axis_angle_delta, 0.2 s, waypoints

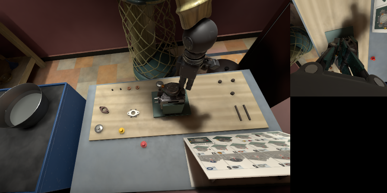R 662 -528 182, 0 1 -100, 28 -96 -1, 9. Camera 785 -843 670, -39 29 -87, 74 67 -10

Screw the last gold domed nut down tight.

position: 0.0 -0.1 -0.1; rotation: -0.95 -0.06 -0.31 0.5; gripper: 0.7
